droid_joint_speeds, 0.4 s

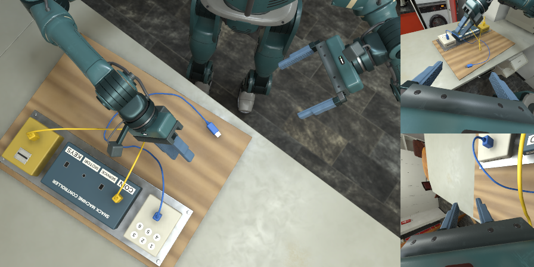R joints 93 46 -77 100 -80 58 63, 537 -80 1214, 35 63 -69, -2 -73 -68, 40. L joints 49 44 -6 141 -91 89 6, 357 125 1276, 47 -72 -51, -87 -45 -17, 110. Torso joints 491. Base. Camera 628 -25 2016, -18 -3 -98, -21 98 1

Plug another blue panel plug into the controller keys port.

[-0.17, 0.27, -0.06, 0.85, -0.67, -0.36, -0.79, 0.64, 0.00, 0.00, 0.00, 0.00, 0.00, 0.00, 0.00, 0.00, 0.000, 0.000, 0.000, 0.000]
